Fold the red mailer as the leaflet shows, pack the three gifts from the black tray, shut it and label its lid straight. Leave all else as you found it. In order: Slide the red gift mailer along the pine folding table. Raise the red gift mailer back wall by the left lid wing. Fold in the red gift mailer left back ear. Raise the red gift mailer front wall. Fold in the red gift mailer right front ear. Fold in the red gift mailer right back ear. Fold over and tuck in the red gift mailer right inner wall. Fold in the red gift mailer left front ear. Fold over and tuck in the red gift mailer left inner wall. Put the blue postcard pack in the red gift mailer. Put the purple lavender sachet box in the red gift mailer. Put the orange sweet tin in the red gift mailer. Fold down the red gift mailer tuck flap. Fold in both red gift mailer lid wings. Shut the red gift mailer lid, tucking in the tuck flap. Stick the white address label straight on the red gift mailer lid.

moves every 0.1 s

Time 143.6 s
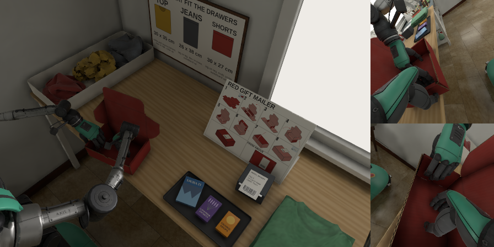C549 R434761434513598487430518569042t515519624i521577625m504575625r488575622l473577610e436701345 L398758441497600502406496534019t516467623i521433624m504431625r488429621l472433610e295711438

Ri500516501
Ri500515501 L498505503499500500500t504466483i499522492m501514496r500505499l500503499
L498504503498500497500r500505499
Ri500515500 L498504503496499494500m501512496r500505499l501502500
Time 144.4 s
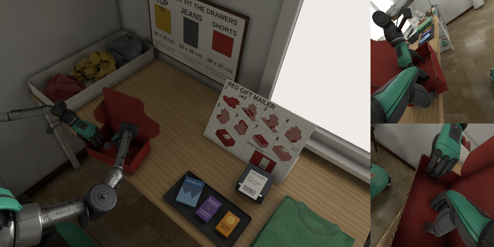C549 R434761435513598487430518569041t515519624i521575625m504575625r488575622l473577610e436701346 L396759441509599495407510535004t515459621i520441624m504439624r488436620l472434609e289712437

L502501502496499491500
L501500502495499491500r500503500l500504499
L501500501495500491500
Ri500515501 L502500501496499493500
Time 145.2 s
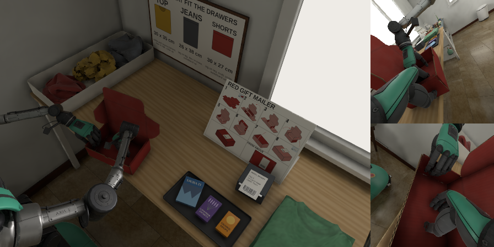C549 R434761435513598487430518568041t515519624i521575625m504575625r488575622l473577610e436701345 L396759441523597488409526534003t516459621i521442624m504439624r488437621l472433609e285714434

L504500500503499506500t503472485i499517493r500504499l501505499
L505500499505498510500
Ri500513501 L505501499506498512500
L506502499507499513500
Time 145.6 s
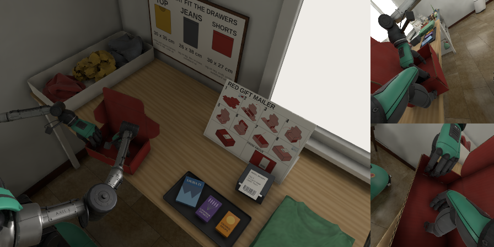C549 R434761435513598487430519569041t515519624i521575625m504575625r488575622l473577610e436701345 L396758441510599494407512534004t516459621i522442624m504439624r488437621l473435609e289712436

L505503499507499513500
L505504500506499512500
hold
hold
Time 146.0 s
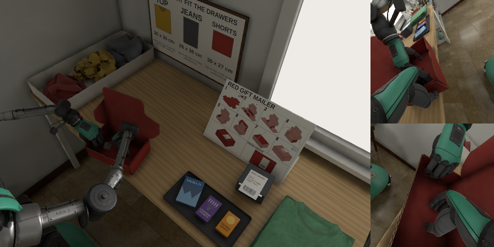C549 R434761435513598487430518569041t515519624i521575625m504575625r488575622l473577610e436701345 L397758441495600502406495534004t516461622i522443624m504440623r488438621l473437608e295711438

L502504501
Ri500512501
R503504498 Lt502470484i498515494m501509496r500504499l499500500
R507484498i501512501e508489498
R510462499
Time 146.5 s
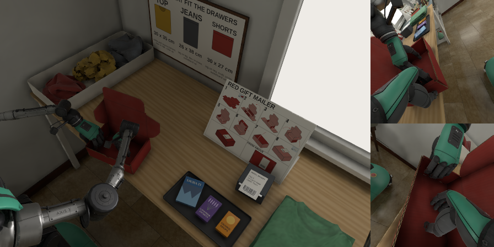C549 R435757434514598486430520568046t515519624i521585626m504575625r488575622l473577610e437700345 L397758441495600502406495534004t516460622i521443624m504441623r488439621l472437608e295711439

R512446500i500497500
R513446495500501500500i500490499
R519451488502503501500i500490499
R526459479504505502500i500494499
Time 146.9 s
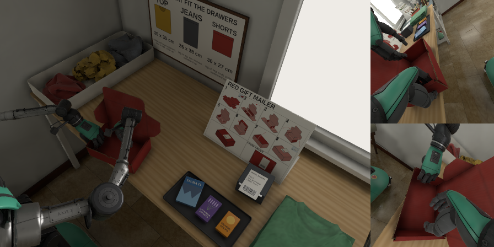C549 R442736431514598488432519571041t515519624i521576626m504575625r488575622l473577610e443692342 L397758441495600502406495534004t516460622i520442624m504440623r488439621l472437608e295711439

R534471470506508503500 Lt502468483i499518492m501511495l500501500
R538479464507510504500e518496454 L504504499500500501500
R540484462507510505500 L513504498500502501500
R539484461508510505500 L522504496500503501500
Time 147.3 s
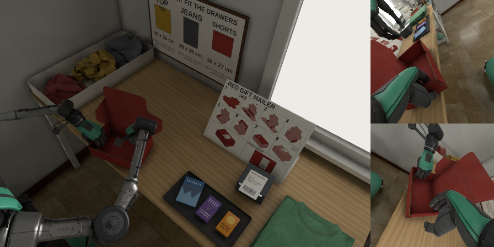C549 R456727417507600497441507580041t515519624i521575625m504575625r488575622l473577610e451690324 L400758441495600502407494536003t514460622i517442624m505441623r488440620l472438608e298711438

R537486459508510505500 L526504495500504500500
R532488455508511505500 L527504495500504500500
R522493449508511504500 L527504495500504500500
R513498445508511504500e494487432 L526504494501504500500
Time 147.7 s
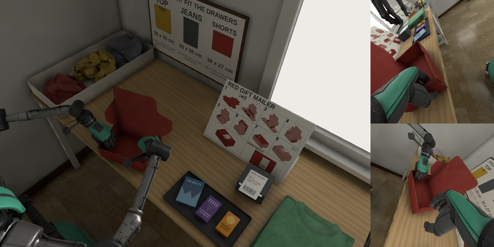C549 R467722398502600508454493588041t515519624i521575625m504575625r488575622l473577610e452689301 L411758439495600502409494541003t515460622i517442624m505442623r488441620l472438608e309711438

R507501443508510505500e488477428 L526504494501504500500
R505502443508510505500m500499500e484465432 L527504494500504500500t503468483i503519492r500502499
R503502443508509504500 L527504494500504500500
R502503443507509504500 L527504494500504500500
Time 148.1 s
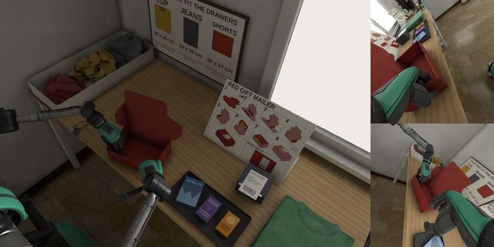C549 R469723375498598520467480592040t515519624i521575625m504574625r488575622l473577610e446675272 L422758437495600503411494546003t516460622i521442624m506442623r488442620l472438608e321710436

R502503443507509505500 L526504495500504500500
R503503446507510505500e473440473 L523505496500504500500
R504502451507509504500e473465477 L513505497
R503502456506508503500e474488477
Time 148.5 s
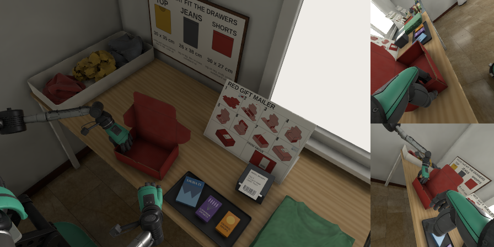C549 R470723354496595531481469593040t515519624i521575625m504574625r488575622l473577610e435651259 L429758436495600503413494550003t516460622i522442624m506442623r488442620l472438608e331707433

R502503468504505503500e480499482
R501501485e490504490
Re498502498
R501500501
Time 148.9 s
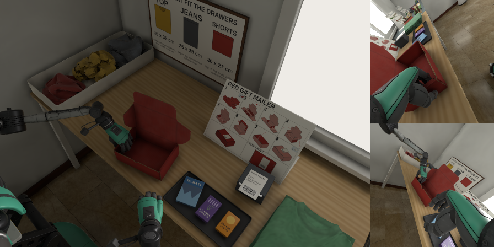C549 R470724348495594534485466593040t515519624i521575625m504574625r488575622l473577610e430651254 L429758436495600503413494550003t516460622i522442624m506442623r488442620l472438608e331708433

Lt501468483i498518492m499510495
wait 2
L501504500
R501501500
hold
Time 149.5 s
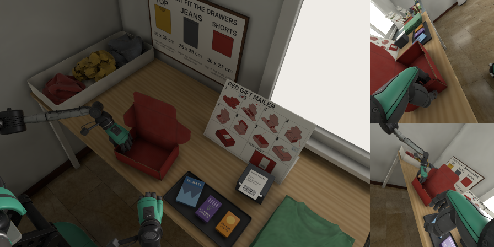C549 R470724348495594534485466593040t515519624i521575625m504574625r488575622l473577610e430651254 L429758436495600503413494550003t515460622i519442624m504442623r488442620l472438608e331708433

R501501500
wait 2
Lt501476489i501514494m500508496
Lt500492497i500505499m500503499r500501500
Lt500501500i500499500m500499500r500499500l500499500
Lt500501500r500498500l500498500
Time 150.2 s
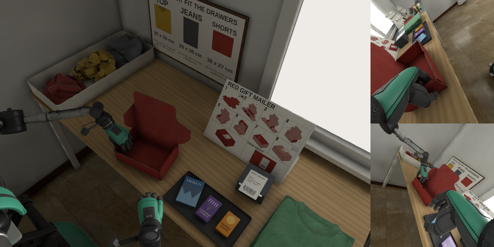C549 R470724348495594534485466593040t515519624i521575625m504574625r488575621l473577610e430651254 L430759436495600503413494550007t515463623i520441624m504441623r488441620l472437608e331708433

Lt500501500i500498500m500498500r500497500l500497500
Lt500501500i499498500m500497500r500497500l500497500
Lt500507500i499494500m500493501r500494501l500495500
Lt500510501i501493501m500493502
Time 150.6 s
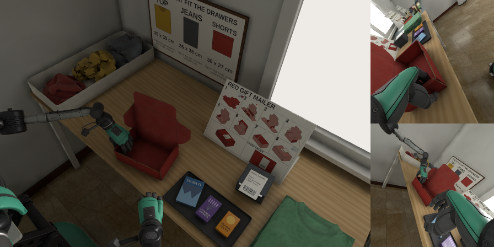C549 R470724348494594534485466593040t515519624i521575625m504574625r488575621l473577610e430651254 L430759436495600503413494550016t515467623i519436625m504436624r488436620l473433608e331708433

Lm500496501r500496501l500497501
Li502498500m500499501r500498501
L500496500t500503501i501498500m500498501r500496501l500497500
L500477500l500498500
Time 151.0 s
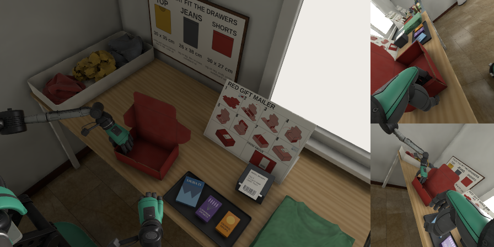C549 R470724348494594534485466593040t515519624i521575625m504574625r488575621l473577610e430651254 L430758436495600503413494550027t515474624i521432625m504432625r488432622l473429609e331708433

L500457502500499500500t500502500m500498500
L496453508500495499500t500501500
L492464514499492499500e488489513
L492488513498492499500
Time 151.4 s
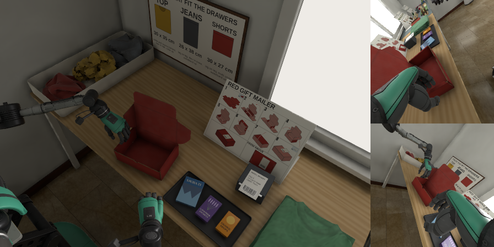C549 R470724348494594534485466593040t515519624i521575625m504574625r488575622l473577610e430651255 L428742439496600502410496543030t515476624i521431625m504431625r488430622l473428609e328704437

L496507509
L499517503500498500500
L502513500
L502513499
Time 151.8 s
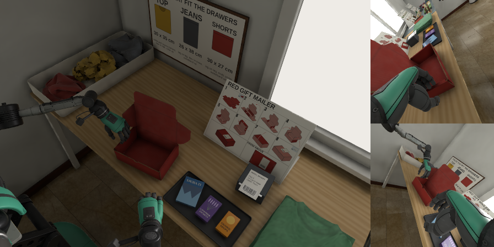C549 R470724348495594534485466593040t515519624i521575625m504574625r488575621l473577610e430651254 L428745440498600502409497540028t515476624i521431625m504435622r488430622l473428609e326705437

L502515499m500496503
Lm500493504
L499513500
Lm500489506
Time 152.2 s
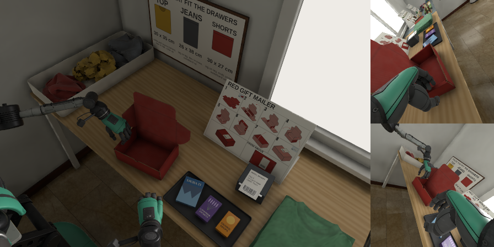C549 R470724347495594534485466593040t515519624i521575625m504574625r488575621l473577610e430651255 L429746440499600502409498540026t515476624i521431625m504439620r488430622l473428609e327705437

Lm499488507
Lm499486508
L496504501m499484508
L493485502m499483509
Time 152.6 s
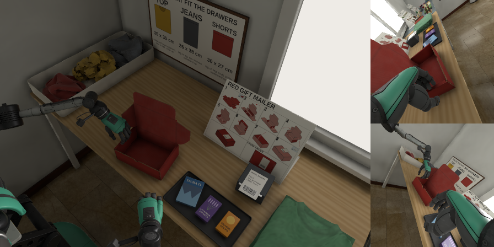C549 R470724348495594534485466593040t515519624i521575625m504574625r488575622l473577610e430651255 L428745440498600502409497540028t515476624i521431625m504435623r488430622l473428609e327705437

L487468502499500501500m499481508
L476459501499498499500m500491503
L463463501499496497500m501506498
L454473503498494496500m501510496
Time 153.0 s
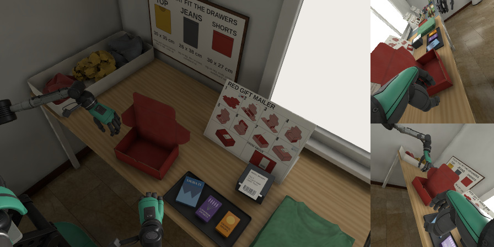C549 R470724348494594534485466593040t515519624i521575625m504574625r488575622l473577610e430651255 L417730441501600501407500537033t515476624i521431625m504425628r488430622l473428609e318704442

L450481508498494495500m500508497
L449490513498495495500m500504498
L449496517498495495500
L449498519498495496500m500501500e439492499
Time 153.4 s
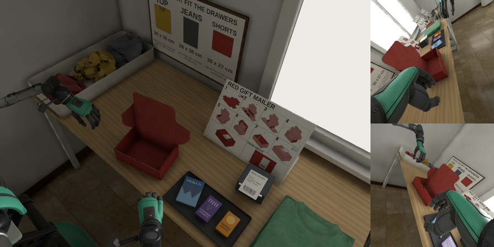C549 R470724348494594534485466593040t515519624i521575625m504574625r488575621l473577610e430651254 L397726446509600499405509529030t515476624i521431625m504431625r488430622l473428609e294705443

L448498520498494496500
L448498520499494495500
L449499519499495495500
L449499519498495495500
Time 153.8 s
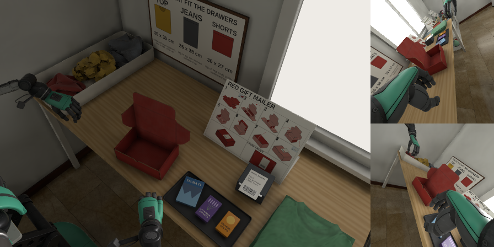C549 R470724348494594534485466593040t515519624i521575625m504574625r488575622l473577610e430651255 L376725454517599499404517521030t515476624i521431625m504431625r488430622l473428609e269697440

L453499518498495496500
L462499515499496497500
L469500512499497498500e471449493
L475500508498499498500e482428498
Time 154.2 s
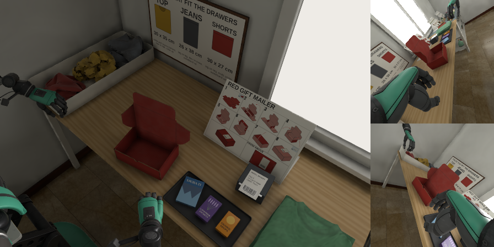C549 R470724348494594534485466593040t515519624i521575625m504574625r488575621l473577610e430651254 L361725459522598498404522515030t515476624i521431625m504431625r488430622l473428609e251679435

L472500509499498497500e491414497
L464498516499495497500
L457498519499494496500
L453498520499494495500e482480476
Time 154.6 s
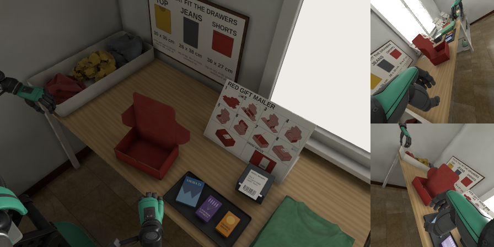C549 R470724348494594534485466593040t515519624i521575625m504574625r488575621l473577610e430651254 L346725465527596499404527509030t515476624i521431625m504431625r488430622l473428609e247651431

L450498520498494495500e479494474
L449498519498495495500e481499475
L454500516498496495500e483505478
L472500509499497497500e490506487
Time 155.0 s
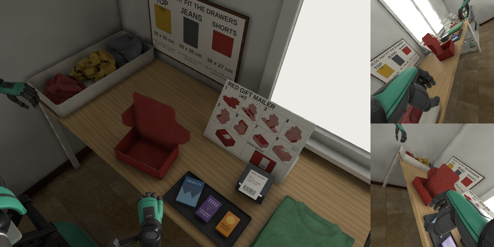C549 R470724348494594534485466593040t515519624i521575625m504574625r488575622l473577610e430651255 L327724472534594500406534502030t515476624i521431625m504431625r488430622l473428609e239649420

hold
hold
L501500500
hold
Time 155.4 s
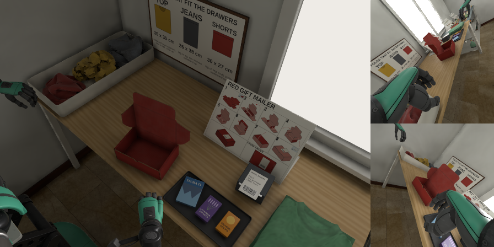C549 R470724348494594534485466593040t515519624i521575625m504574625r488575622l473577610e430651255 L326724472534594500406534501030t515476624i521431625m504431625r488430622l473428609e238650419

L500500500
L499499499
hold
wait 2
B501497501
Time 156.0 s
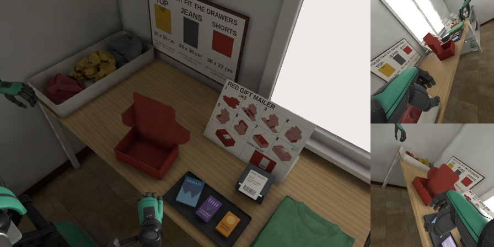C549 R470724348495594534485466593040t515519624i521575625m504574625r488575622l473577610e430651254 L326724472534594500406534501030t515476624i521431625m504431625r488430622l473428609e238650419

B503489505
B506476512
B510463518
B513453522
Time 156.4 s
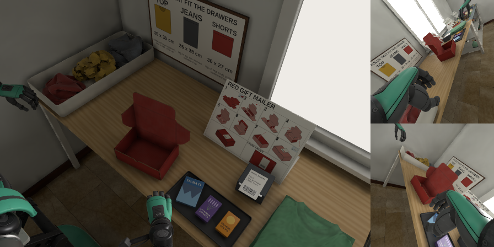C549 R479723348494594533481466592040t515519624i521575625m504574625r488575622l473577610e441651253 L330724467535594501406535498030t515476624i521431625m504431625r488430622l473428609e244650412

B516445526
B518439529
B519436531
B518436531
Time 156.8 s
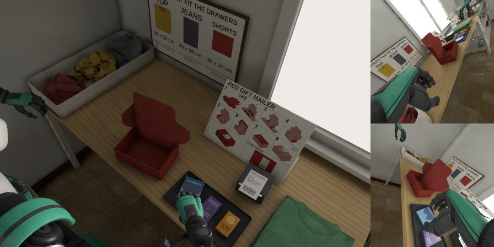C549 R502724349491594533474466590040t515519624i521575625m504574625r488575622l473577610e470651252 L344724455534594504407534490030t515476624i521431625m504431625r488430622l473428609e262650394

B517439530
B516444527
B514452523
B510463518
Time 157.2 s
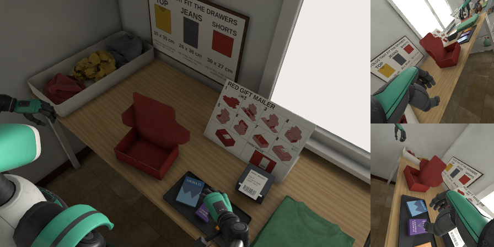C549 R523724352488594532467466588040t515519624i521575625m504574625r488575621l473577610e498651253 L357723446533594507407534483030t515476624i521431625m504431625r488430622l473428609e279650378

B507476512
B503488505
hold
hold
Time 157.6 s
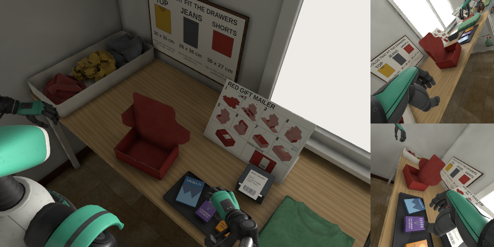C549 R526724353488594532466466588040t515519624i521575625m504574625r488575622l473577610e506651253 L359724445533594507408534482030t515476624i521431625m504431625r488430622l473428609e284650374

hold
R501500500500501500500
hold
L500499500
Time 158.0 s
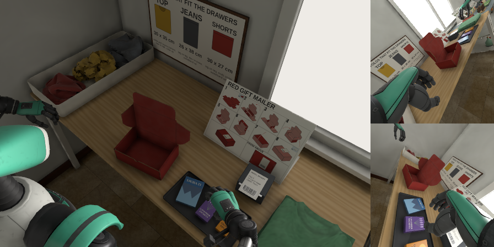C549 R526724352488594532467466588040t515519624i521575625m504574625r488575622l473577610e506651253 L359724445533594507408534482030t515476624i521431625m504431625r488430622l473428609e284650374

hold
hold
hold
hold
Ri500501500m500501500
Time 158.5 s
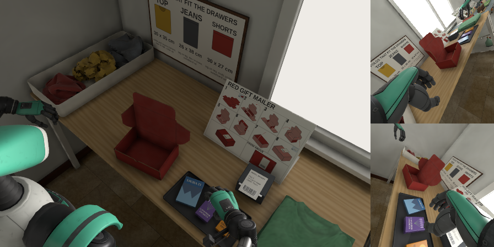C549 R526724353488594532467466588040t515519624i521575625m504574625r488575622l473577610e506651253 L359724445533594507408534482030t515476624i521431625m504431625r488430622l473428609e284650374

Rt500494501i500508502m500505501r500496499l500499500
Rt500483502i501519502m501515502r501482489l502486497
Rt500474500i502522500m502524501r502469470l505469484
Rt500476497i502519498m502525499r502471456l506464462
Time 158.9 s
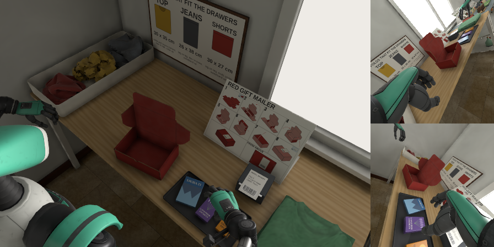C549 R526724353488594532467466588074t515502626i522593627m505589627r488554608l475560605e506651253 L359724445534594507408534482030t515476624i521431625m504431625r488430622l473428609e284650374

Ri502513497m502517498r502486460l503479456
Ri501507498r501497480l501494473
Rr500500494l500500490
Rr500500498l501500498
Rl501500498
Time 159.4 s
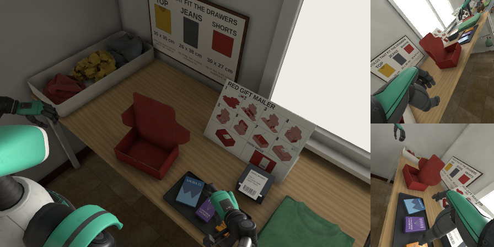C549 R526724353488594532467466588096t515488623i524606624m506606625r490540570l479538563e506651253 L359724445533594507408534482030t515476624i521431625m504431625r488430622l473428609e284650374

R498500503500498500500r500500498
R494501507500494499500r500500498l500500499
R489502513500489498500l500500499
R485502518500484497500
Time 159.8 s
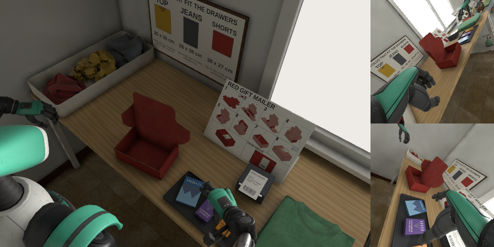C549 R523724355487594531459466585096t515488623i524606624m507606625r490540567l479538561e508653255 L359724445533594507408534482030t515476624i521431625m504431625r488430622l473428609e284650374

R482503522500481496500r500500499l500501499
R480504525500478495500
R479505527500476494500
R480505528500475493500
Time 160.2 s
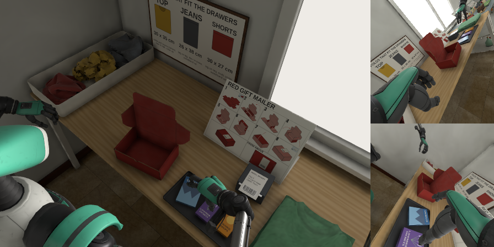C549 R515726365485595526433470568096t515488623i524606624m507606625r490540566l479539560e514663264 L359724445533594507408534482030t515476624i521431625m504431625r488430622l473428609e284650374

R482506528500476492500
R485507528499478491500e510539536
R488508527498481491500e505545537
R492510525498485491500e500546537
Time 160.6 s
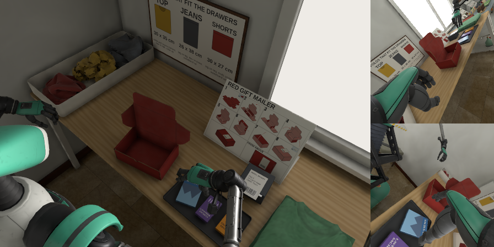C549 R509729376489597521412481543096t515488623i524606624m507606625r490540566l479539560e519679279 L359724445533594507408534482030t515476624i521431625m504431625r488430622l473428609e284650374

R496510524498489491500e495544537
R499511522497492492500e490543535
R501512519495495494500e486541535
R501513515494498495500e484537532
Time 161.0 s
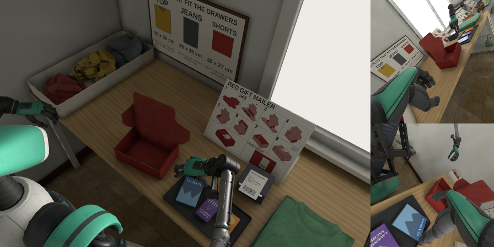C549 R509734385497599516406492532096t515488623i524606624m507606625r490540566l479539560e515697293 L359724445533594507408534482030t515476624i521431625m504431625r488430622l473428609e284650374

R501514511493500496500e482533528
R500514507493502498500e481529524
R499514504493503499500e481524520
R498512501494503500500e483520516
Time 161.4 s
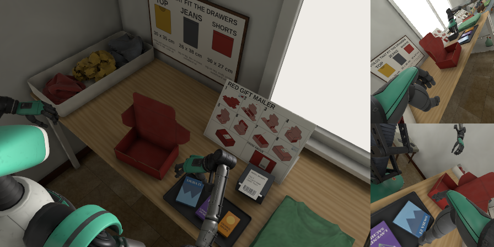C549 R509739388500600506406498534096t515488623i524606624m507606625r490540566l479539560e507709304 L359724445533594507408534482030t515476624i521431625m504431625r488430622l473428609e284650374

R498511500494502500500e485515513
R498508499496501500500e489510510
R499504500497501500500e494505505
Re498502502
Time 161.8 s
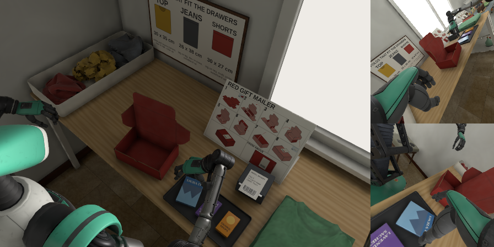C549 R509743388500600500407500536096t515488623i524606624m507606625r490540566l479539560e502713308 L359724445533594507408534482030t515476624i521431625m504431625r488430622l473428609e284650374

hold
hold
hold
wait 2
R500499499
